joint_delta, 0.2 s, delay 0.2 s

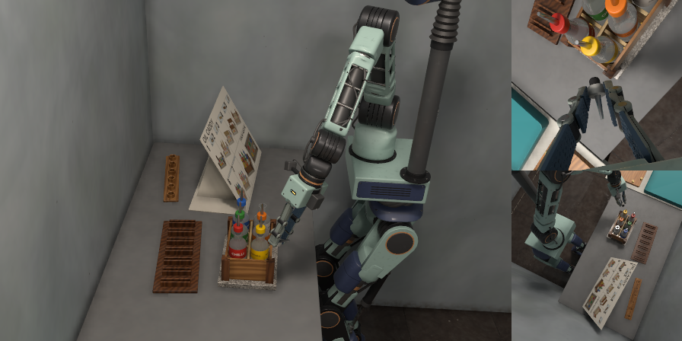R joints -69 26 -3 108 -26 38 127, 315 440 185, 35 5 -94, -61 -74 -27, 24. Torso joints 379. Base. Camera 347 1666 1110, 3 -86 -51, -100 -5 4

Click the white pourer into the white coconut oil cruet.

R649379556575700469368476 B500500500
